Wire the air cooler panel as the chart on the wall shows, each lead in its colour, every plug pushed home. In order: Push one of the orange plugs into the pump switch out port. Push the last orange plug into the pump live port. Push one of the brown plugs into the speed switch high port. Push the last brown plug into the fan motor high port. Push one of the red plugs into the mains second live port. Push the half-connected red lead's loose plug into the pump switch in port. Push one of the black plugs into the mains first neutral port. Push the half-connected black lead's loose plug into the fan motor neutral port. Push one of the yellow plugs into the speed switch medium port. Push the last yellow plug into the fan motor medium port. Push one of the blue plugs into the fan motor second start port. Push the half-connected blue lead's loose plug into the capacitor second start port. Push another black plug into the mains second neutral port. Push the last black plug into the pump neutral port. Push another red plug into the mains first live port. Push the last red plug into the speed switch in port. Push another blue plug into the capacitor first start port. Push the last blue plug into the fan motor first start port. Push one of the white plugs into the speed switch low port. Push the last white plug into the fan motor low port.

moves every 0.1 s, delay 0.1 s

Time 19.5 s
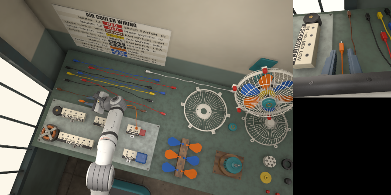C574 R414805331418553520523500597022e456730238

hold
R500500500500500500500
R495501500
R486504502
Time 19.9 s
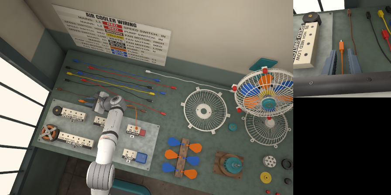C574 R414806331418553519523500597022e456730239

R480507504
R480509505
R485509503
R490509502500501500500
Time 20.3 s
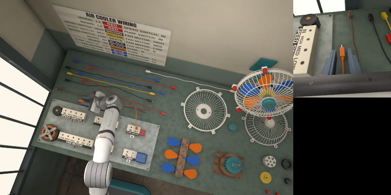C574 R408808332417553519523500597022e453732240

R494509502
R497509501
R499507500
hold
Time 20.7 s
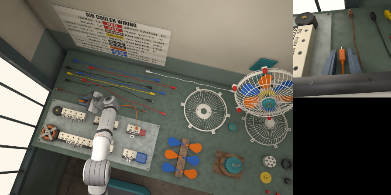C574 R405812333418553520524500597022e451733242

hold
R500501499500500500478
hold
hold
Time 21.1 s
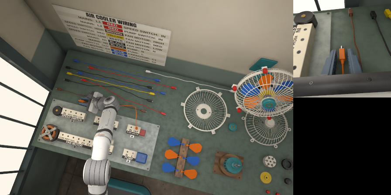C574 R405813333417553520524500597019e451733242

hold
hold
hold
R501487501501499499500
R501472501503498497500
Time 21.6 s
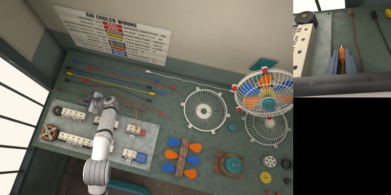C574 R405813333417553520524500597011e451733242

R501463499508497494500
R501465497513495492500
R504469495515494490500
R507469492515494489500
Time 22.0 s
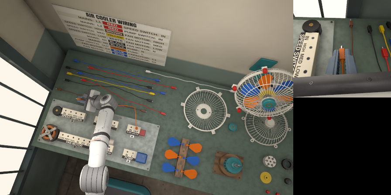C574 R405799332421557523518486597011e451727236

R510469489515494488500
R511469488515494488500
R514472485514494487500
R516473482513494487500
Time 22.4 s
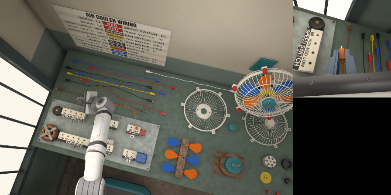C574 R409787328429563529505463593011e450717226

R521479477512494486500
R525486473512494485500
R528493470511494484500
R529497467509494484500
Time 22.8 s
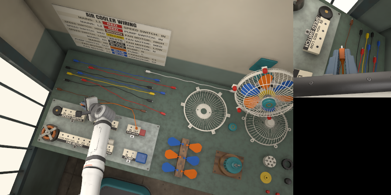C574 R419780319439571536489447584011e451708212

R529500467508494483500
R530500467508493483500
R529500468508492483500
R530500468508493483500
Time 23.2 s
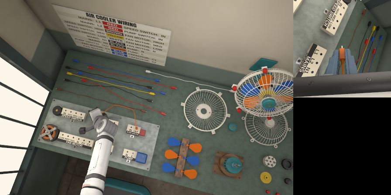C574 R431779305452578541469442575011e452702197

R530500468508493483500
R529500467507493483500
R529500468507492483500
R529500468506492483500
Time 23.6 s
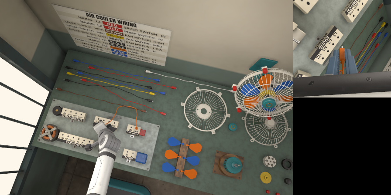C574 R443780293467582546448443564011e451698182

R530500468506492482500
R530500468506493482500
R529500468505493482500
R529500468504493482500
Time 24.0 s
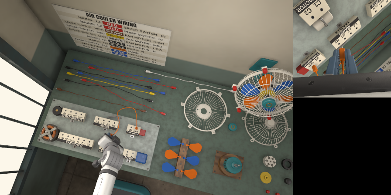C574 R455780280482584551429453552011e450696167

R530500468504493482500
R530500468504493482500
R530500468503494482500
R530502470502494481500
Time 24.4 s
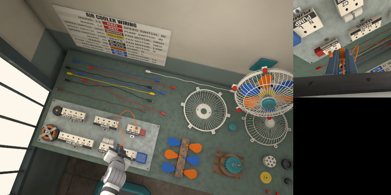C574 R467780267497583556414470541011e446697153

R530510474499493482500
R527519478496492483500
R517528484494491486500
R506532488494490489500
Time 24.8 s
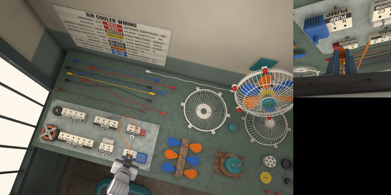C574 R479785257511583555405492531011e442698146

R501531494495493494500
R500527498
R500516500
R500506500
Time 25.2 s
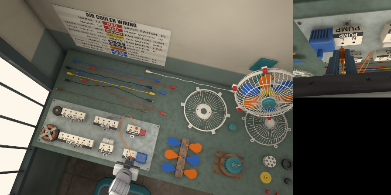C574 R479797255513585551403501524011e444697151

R500500500
hold
R500501500
R500506501
R500512503
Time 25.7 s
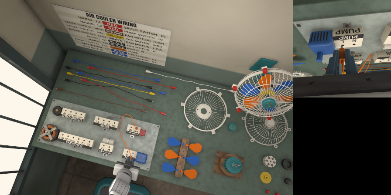C574 R479797255513585551403501524011e444697152

R501512506
R502508509
R503503511
R503501512
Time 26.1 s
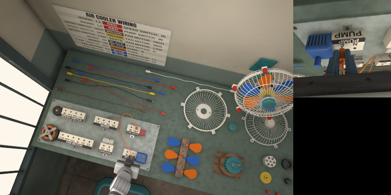C574 R480801257513585551403501524011e446696157

R502501509
R501502505
R500505502
R500509501
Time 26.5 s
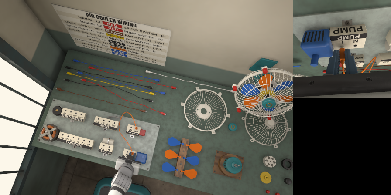C574 R481802260513585551403501524011e448696161

R500513501
R500514500
R500513500
hold
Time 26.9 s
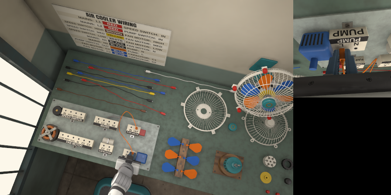C574 R481804261513584552403501524011e449696163

hold
R500506500
R500502499
R500500499
